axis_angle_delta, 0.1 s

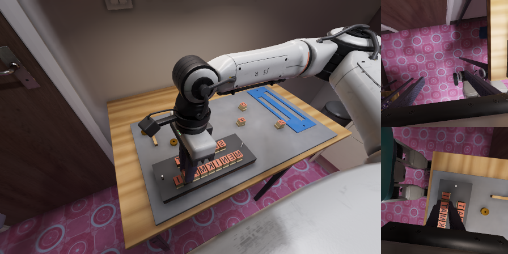R 319 -106 78, -8 11 -99, 100 -1 -8, 23. L 350 330 140, 0 0 -100, 0 -100 0, 128. Base. Head -25 47. Camera 142 -34 460, 62 -29 -73, -42 -91 0

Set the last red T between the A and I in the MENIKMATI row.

right position: 0.0 0.0 -0.8; rotation: 0.65 -0.70 -0.31 0.1; gripper: 0.0
left position: 0.0 0.0 0.0
base: 0.0 0.0 0.0
head: 0.2 0.0
